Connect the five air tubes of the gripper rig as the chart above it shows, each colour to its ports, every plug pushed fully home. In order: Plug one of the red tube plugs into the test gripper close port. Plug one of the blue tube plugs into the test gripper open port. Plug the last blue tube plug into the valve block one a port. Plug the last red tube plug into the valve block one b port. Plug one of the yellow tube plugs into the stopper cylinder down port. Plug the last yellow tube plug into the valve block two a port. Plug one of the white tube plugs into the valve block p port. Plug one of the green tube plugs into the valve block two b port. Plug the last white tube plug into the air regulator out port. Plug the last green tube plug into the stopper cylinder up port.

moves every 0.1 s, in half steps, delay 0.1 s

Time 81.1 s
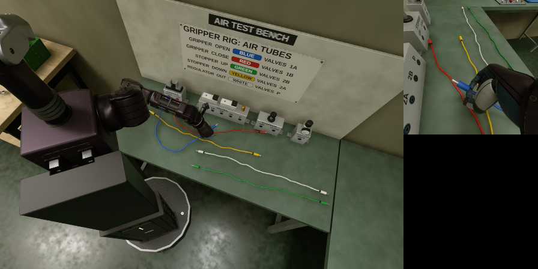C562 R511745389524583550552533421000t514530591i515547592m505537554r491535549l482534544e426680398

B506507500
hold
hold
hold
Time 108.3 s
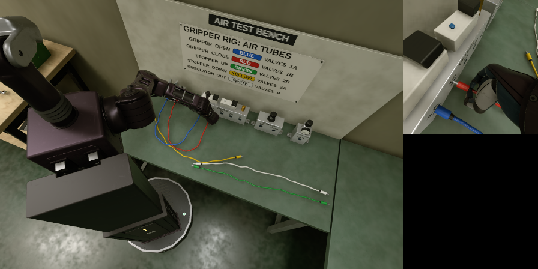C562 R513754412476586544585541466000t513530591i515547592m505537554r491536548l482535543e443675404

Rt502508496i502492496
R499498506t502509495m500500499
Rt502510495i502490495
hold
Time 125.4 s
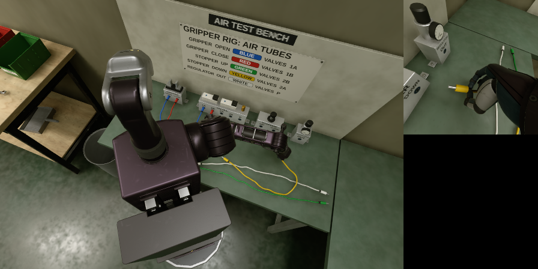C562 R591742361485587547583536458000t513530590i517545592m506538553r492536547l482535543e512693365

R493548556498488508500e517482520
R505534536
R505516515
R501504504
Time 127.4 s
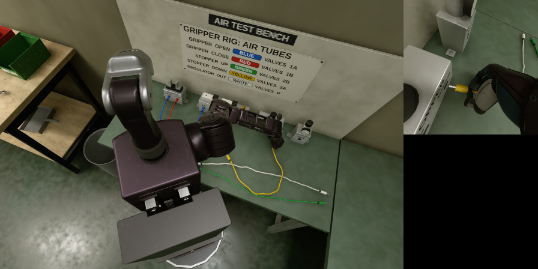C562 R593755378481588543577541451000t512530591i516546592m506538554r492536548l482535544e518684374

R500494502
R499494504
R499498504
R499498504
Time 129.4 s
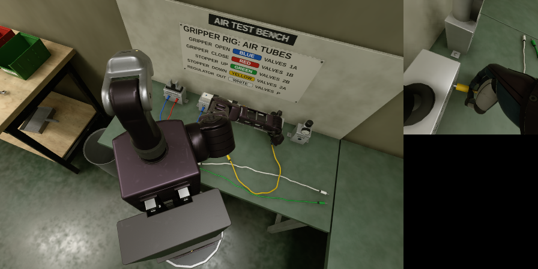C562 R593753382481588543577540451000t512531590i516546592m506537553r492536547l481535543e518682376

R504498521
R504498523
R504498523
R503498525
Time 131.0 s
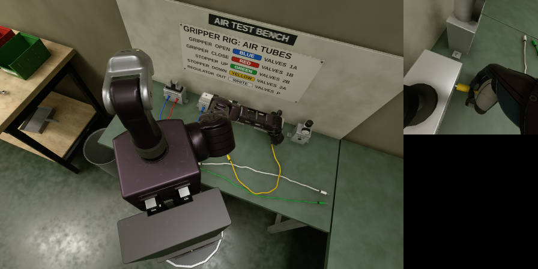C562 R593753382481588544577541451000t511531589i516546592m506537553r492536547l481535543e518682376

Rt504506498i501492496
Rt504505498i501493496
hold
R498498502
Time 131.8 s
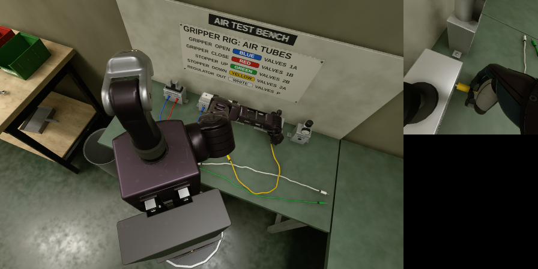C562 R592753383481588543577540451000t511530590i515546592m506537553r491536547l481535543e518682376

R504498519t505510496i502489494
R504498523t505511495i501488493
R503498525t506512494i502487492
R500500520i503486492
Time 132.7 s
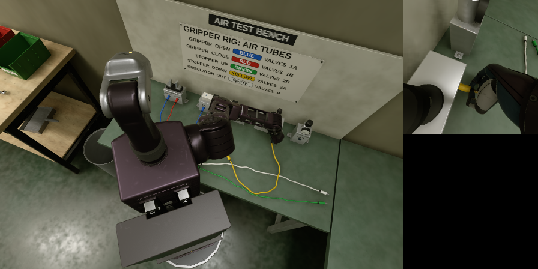C562 R593753384481588543577540450000t509532590i515547592m506537553r491536547l481535543e519682377

R503500517
R500502518
R500500518
R501498516
R500498510
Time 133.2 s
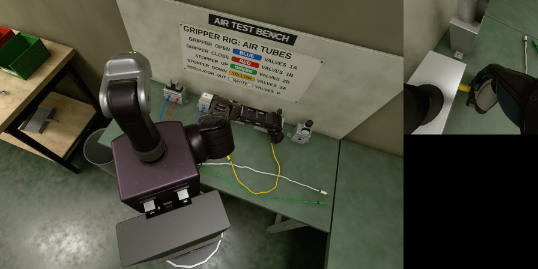C562 R593753384482588543577540450000t510532590i515547592m506537553r491536547l481535543e519682377

R498500502
R495500495
R494500491
R493498493
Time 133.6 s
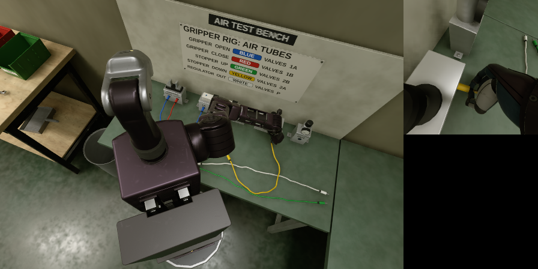C562 R593753384482588544577541451000t511531590i515546592m506537553r491536547l481535543e519682376

R493498493t504509496i502490494
Rt504510495i502489493
Rt504512494i503488492
Rt503513493i502487491
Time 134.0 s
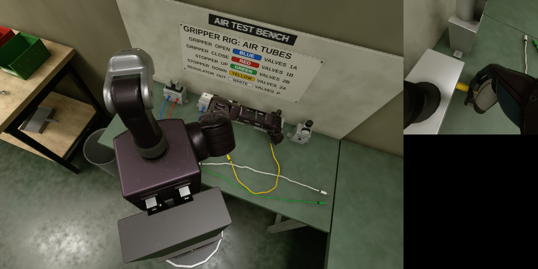C562 R592753383481588544577541451000t513531590i516546592m506537553r491536547l481535543e518682376

Rt503513493
hold
Rt503508495i502492494m500500502r500499501l501500501
Rt502500499i500501498m500499506r500499503l501499504
Rt501494501i499508500m500500507r500499504l500499505
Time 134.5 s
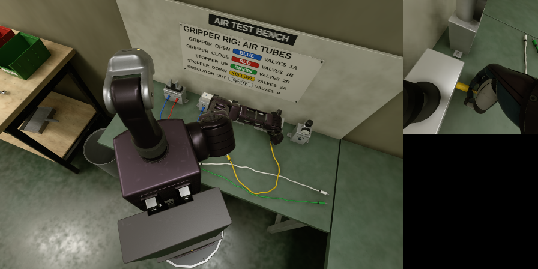C562 R592753383481588543577541451000t513531590i516546592m506537553r491536547l481535543e518682376

Rt501494501i498508500r500498507l501498506
Rt500494501i498507500m499500505l500499504
Rt500498500i499503500l501499502
Ri499500500l500500501
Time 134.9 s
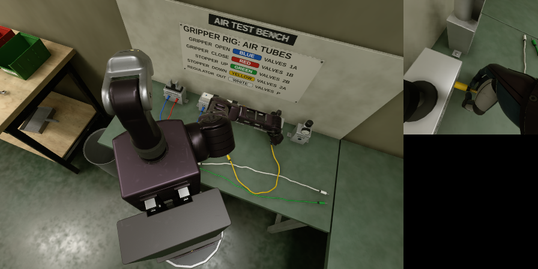C562 R592753382481588544577541451008t515525591i515554592m505537561r491534554l482533549e518682376

R500496498i500499500
R503478486
R503456474
R484444458e485486515
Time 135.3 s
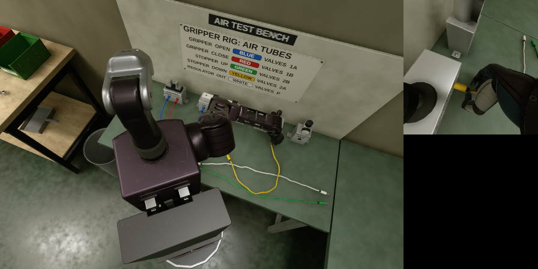C562 R593752381481588543577540451008t514524591i514555592m505537563r491534555l482533550e518682376

R464442446
R448448441e466480518
R447456447e479466526
R464474466e491470523
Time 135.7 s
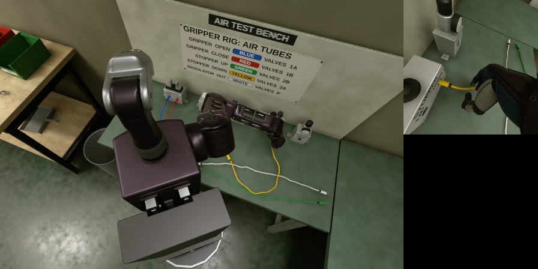C562 R587740371482588544577540451008t514525591i514555592m505537563r491534555l482533550e512679380

hold
hold
hold
hold
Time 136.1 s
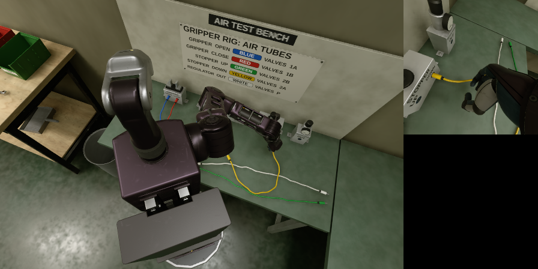C562 R583737367481588544577540451008t514525591i514555592m505537563r491534555l482533550e511675383

R496500497498498500500
R496502491492494500500
R493504482484486501500
R493506474474478499500e491510494
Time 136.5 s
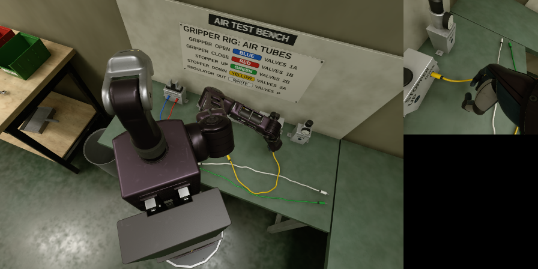C562 R582737366480589541578539451008t514525591i514555592m505537563r491534555l482533550e510676382

R493506464462470499500e487512491
R497502455452462497500e481522482
R511496445442458493500e477536469
R530492449447468481500e478550455
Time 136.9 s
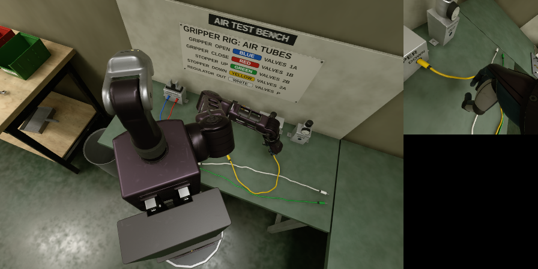C562 R581738358476596511588527460008t514525591i514555592m505537563r491534555l482533550e507679380

R547490466469490470500e483560442
R553492488497510463500e493560431
R552498504520520461500e500556429
R547502511534524462500e504552427
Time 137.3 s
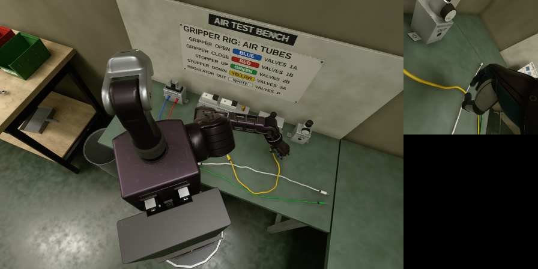C562 R591737350494599486594500465008t514525591i514555592m505536563r491534555l482533550e504690368

R542504516543528466500e506548426
R533508517550530471500e509544420
R526514515556530476500e510540416
R518518512559530481500e511534411
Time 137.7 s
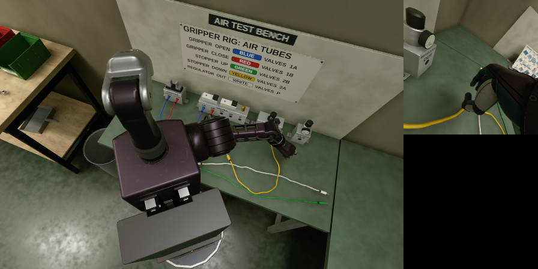C562 R601738354519597513583491446008t514525591i514555592m505536563r491534555l482533550e505701352

R511522506558530487500e512530405
R502526498556530493500e511524400
R494528491554530494500e510518398
R489526486550526495500e509510390
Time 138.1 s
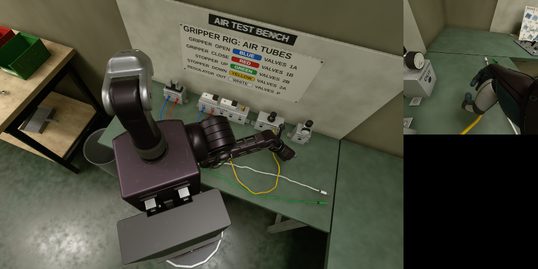C562 R605742357535583544569509428008t514525591i514555592m505536563r491534555l482533550e508707333

R482520488542512494500e515502381
R478502508522482490500e528492375
R478476541487440485500e552482390
R480462559461414482500e566480423
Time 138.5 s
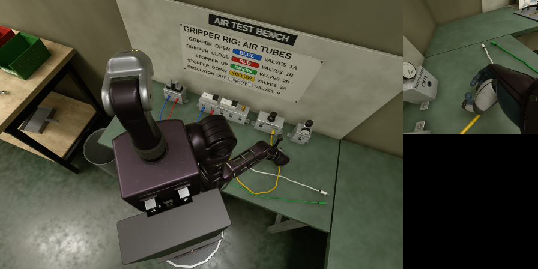C562 R602745356541566563566526429008t514525591i514555592m505536563r491534555l482533550e511708309

R482462562449410480500e566480452
R481466555449416478500e561482467
R479470545453420479500e561478471
R471476533455420479500e561474467
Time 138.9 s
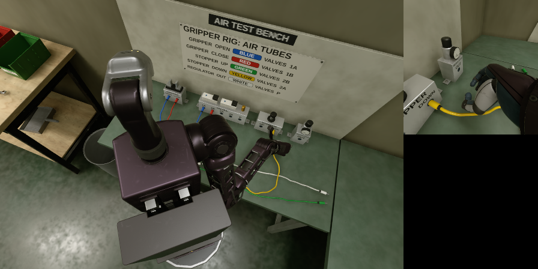C562 R597739368515582555597499476008t514525591i514555592m505536563r491534555l482533550e524704297

R464482519459422482500e563464457
R457496500469438490500e559456448
R457506481482458499500e548454444
R463510470495478507500e535456448
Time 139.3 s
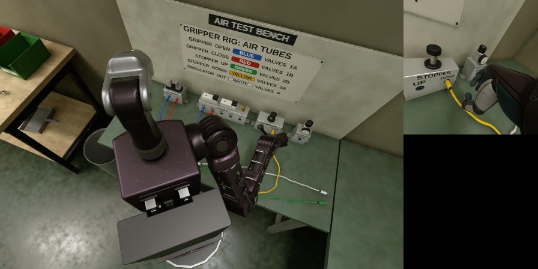C562 R590737370501594533595488530008t514525591i514555592m505536563r491534555l482533550e536697288

R468510467500492512500e525460454
R473510470501500515500e519466463
R481508474502502513500e514472472
R485506481502502509500e510478480
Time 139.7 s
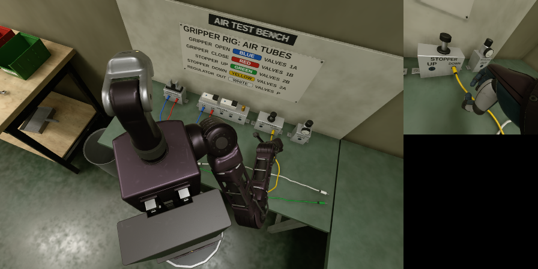C562 R583740363492595531592496538008t514525591i514555592m505536563r491534555l482533550e541689278

R488504488501502506500
hold
hold
hold
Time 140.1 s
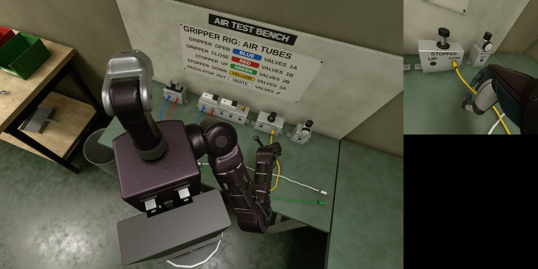C562 R580741360487594532593500537008t514525591i514555592m505536563r491534555l482533550e542686275

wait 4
R497498504 B500501500
B500509500
B501523500
B501538500
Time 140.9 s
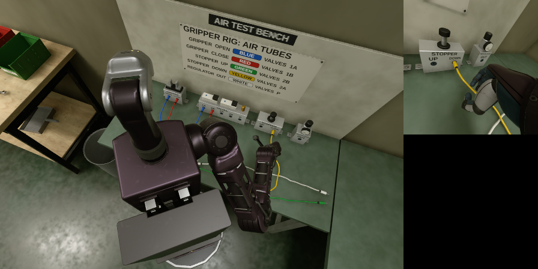C562 R580741360487594532593500537008t514525591i514555592m505536563r491534555l482533550e540686275

B501549500
R490496498 B501556501
B502557501
B502555500
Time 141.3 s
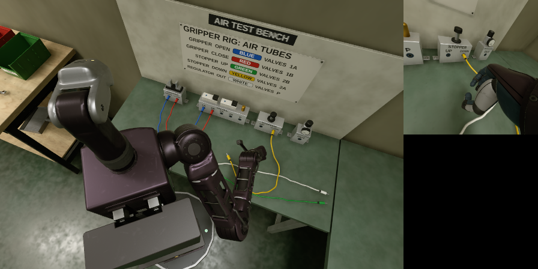C562 R559740354487594532593500537008t514525591i514555592m505536563r491534555l482533550e521686268

B501547500
B501536500
B501522500
hold
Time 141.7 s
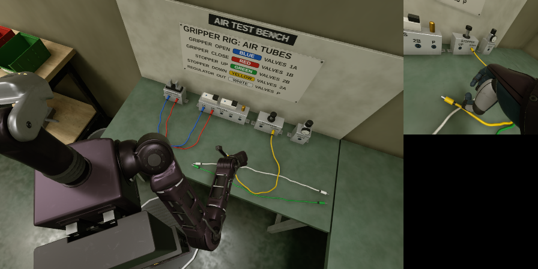C562 R539740348488594532593500537008t514525591i514555592m505536563r491534555l482533550e502686263

hold
hold
hold
hold
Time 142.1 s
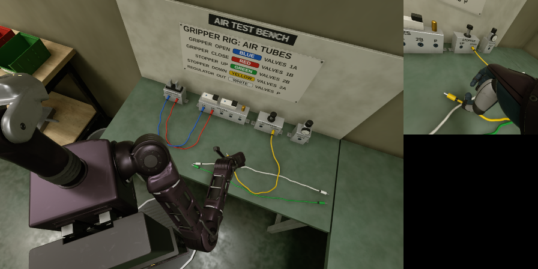C562 R539741348487594532593500537008t514525591i514555592m505536563r491534555l482533550e500686262

R496514497500502498500
R504530499500504498500
R506524501500504500500
hold
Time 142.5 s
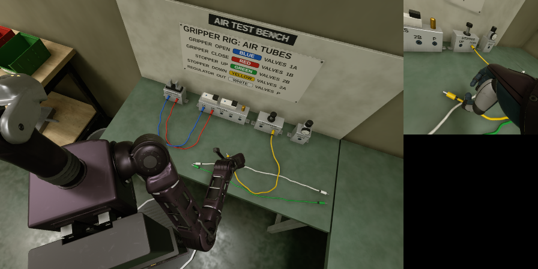C562 R539744347488594532593499536008t514525591i514555592m505536563r491534555l482533550e498687263

R498500500
hold
hold
hold
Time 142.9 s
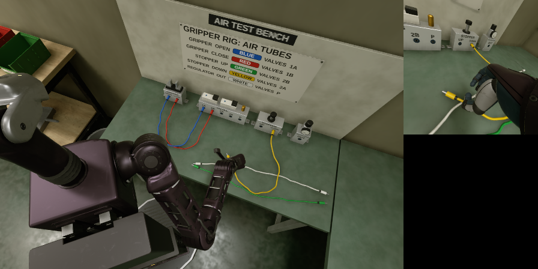C562 R539745347488594532594500535008t514525591i514555592m505536563r491534555l482533550e498688263

R491524515t500501500
R484550528t501503499i501496499m500500499l501500499
R485564524t500502500i500498500m501500500l501500500
R492566511t501504498i501495498m500500499r500500499l500500499
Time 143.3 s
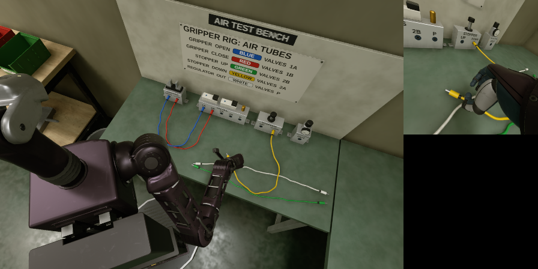C562 R538750350488594532594500535007t515525590i515554592m505536562r491534555l482533550e496691267

R498552502t500499500i499500500m500500501r501500500l500500501
R502534502t500502499i501496499m500500499r500500499l500500499
R502518502t500499501i500501501m500500501r500500501l501500500
hold
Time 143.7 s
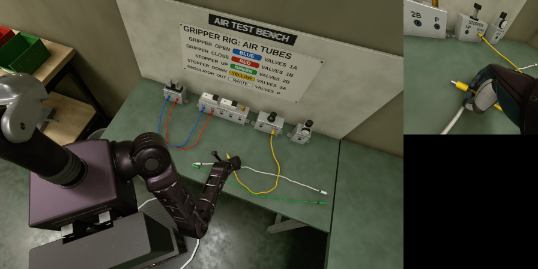C562 R538762351488594532594500535004t515527590i515551591m505536562r492534555l482533550e493695272

Rl500500501
Rt499499501
hold
R498504502
Rt499504501i500495500
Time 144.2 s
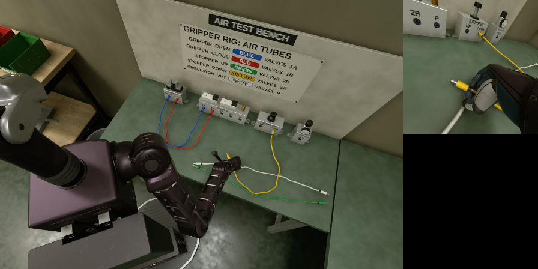C562 R538762351488594532594500535005t515527590i515552592m505536563r492534556l482533550e494695273

Rt499505501
Ri500495500
Rt500499500i501495500
Rt500500499i500499499
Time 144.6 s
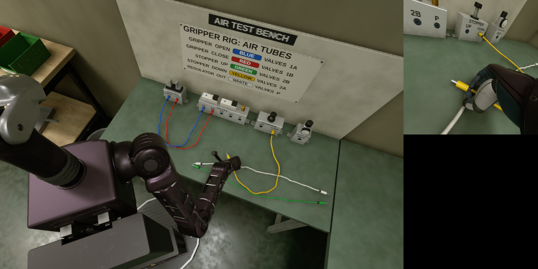C562 R538762351488594532594500535001t515528591i515547592m505536563r492534556l482533550e494695273

Rt500505498i501496498m500500499r500500499l500500499
Rt500509496i501493495m500500497r500500497l501500498
Rt501512495i502491495
R500502500m500500497l501500498
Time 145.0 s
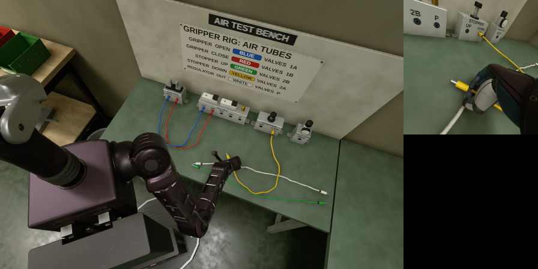C562 R538762351488594532594500535000t515528590i516545591m505536561r492534554l482533549e494695273

R500486500502500500500m500500497r500500498l501500498
R498466502504502503500t500510496r500500498
R495450507510510512500m500500497r500500498l500500498
R489442512517516520500r500500498l500500498e512484482
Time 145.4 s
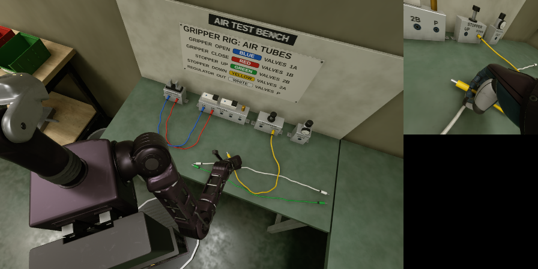C562 R538758352486593534594501534000t515529590i516545591m505536558r492533552l483533547e494694271

R482450529520518524500
R476464548520520524500m500500498r500500498l500500498
R469478563517522526500e486526538
R464488570513524527500e497524546
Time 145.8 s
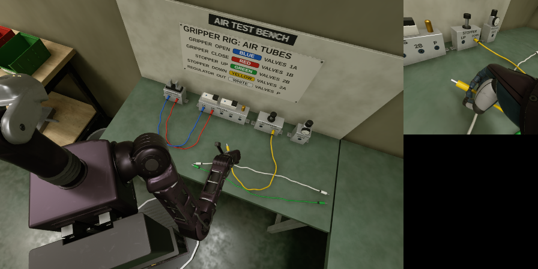C562 R534748359477584549597515521000t515529590i516545591m505536555r492533550l482533545e495694271

R458496577507526526500m500501498r500501499l500501499e514520556
R460500580502526523500e520518567
R462504582494528521500e504526584
R464506583488528520500e484530601
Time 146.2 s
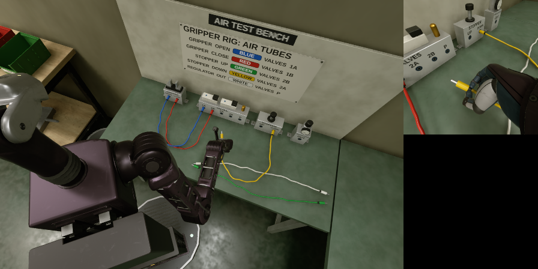C562 R526747376472577558595532503000t515529590i516545591m505537553r492534548l482534544e496699283

R468506581482528517500r500501499l500501499e480526612
R475508579477526512500e483516619
R490512571474524509500e485504621
R502516564474522507500e487494618
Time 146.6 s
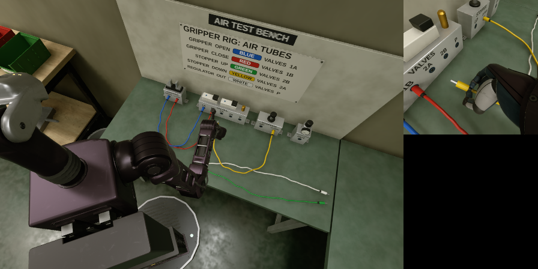C562 R520749393474581552589541479000t515529590i516545591m505537553r492535548l482535543e492704305

R508516551481514504500r499501499
R510512534490506500500
R507506518496502499500
hold
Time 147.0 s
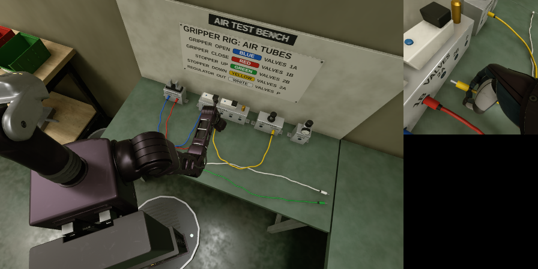C562 R522753402476586544585540467000t515529590i516545591m505537553r491536547l482535543e491702324

R500498500
hold
hold
R498500500
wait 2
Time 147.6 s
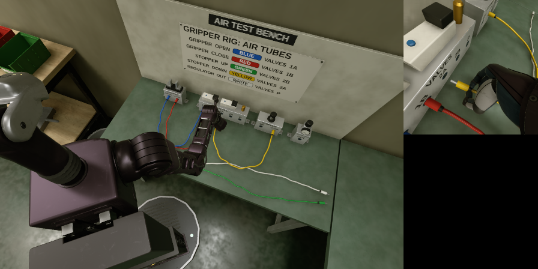C562 R522753403476586544585540466000t515529590i516545591m505537553r491536547l482535543e491702326

R498498498
hold
R498500498
R498500498
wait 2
R503504505
R508508510
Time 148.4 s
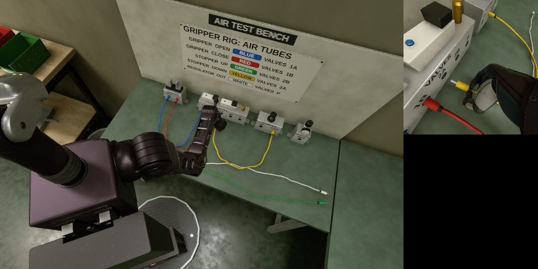C562 R522753402476586544585540467000t515529590i516545591m505537553r491536547l482535543e491702326

R510506512
R506502511
R501500506
hold
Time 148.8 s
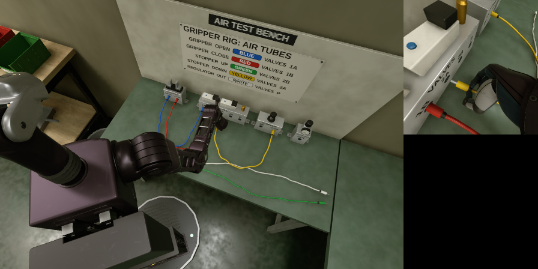C562 R524755405476587544585540466000t515529590i516545591m505537553r491536547l482535543e491701329

hold
R498498500
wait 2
R500498500
R500498502
R499498504
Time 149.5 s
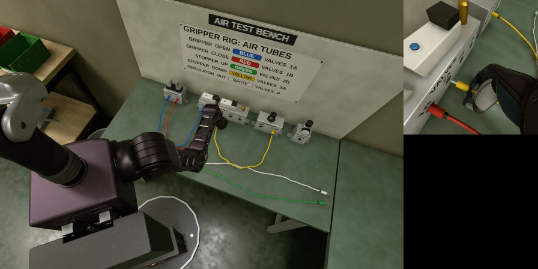C562 R524755405476587544585540466000t515529590i516545591m505537553r491536547l482535543e492701329

R501498504
R501498504
R501498506
R501498506
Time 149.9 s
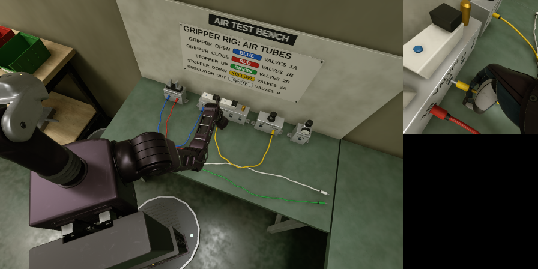C562 R525754406476586544585540466000t515529590i516545591m505537553r491536547l482535543e492700330

R499498506
R497496506
R497496507
hold
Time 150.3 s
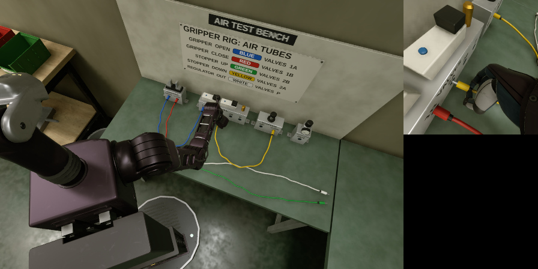C562 R525754407476587544585540466000t514529590i516545591m505537553r491536547l482535543e492700332

R499498506
hold
hold
hold
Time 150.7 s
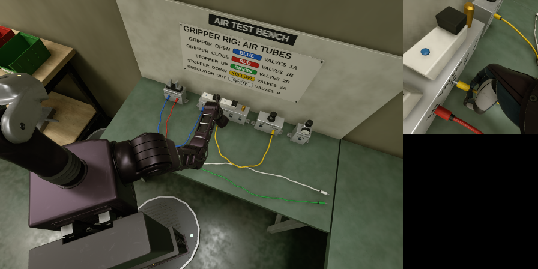C562 R525754408477587544585540466000t514530590i516545591m505537553r491536547l482535543e492699332

R498498508t502512494i502489493
R500496512t502513494
R501496516
R500496518
R502496521
